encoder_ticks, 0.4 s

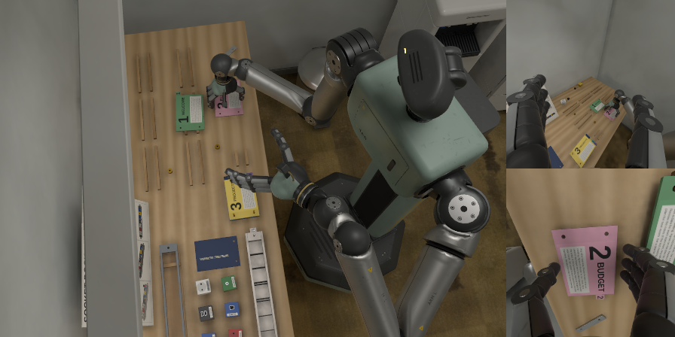R joints 4 0 62 92 -24 -95 -16, 307 -558 37, 1 2 -100, 93 -37 0, 95, tips 0 -57 145, 23 56 147, 0 56 147, -23 55 147. L joints 73 36 -50 138 -50 -18 -160, 423 -108 622, 31 -92 -24, -94 -33 4, 126, tips 0 76 145, 23 -74 147, 0 -74 147, -23 -74 147. Torso joints 905. Base. Camera 626 278 1758, -15 -30 -94, -88 47 -1
2090,2054,2752,3094,1773,964,1866,95,0,-57,145,23,56,147,0,56,147,-23,55,147,2883,2461,1484,3613,1480,1847,229,126,0,76,145,23,-74,147,0,-74,147,-23,-74,147,905,0,0,2048

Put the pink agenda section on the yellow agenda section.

2072,2057,2741,3069,1779,1005,1875,96,0,-57,146,23,57,147,0,56,147,-23,55,147,2883,2461,1484,3612,1480,1847,228,126,0,76,145,23,-74,147,0,-74,147,-23,-74,147,905,0,0,2048
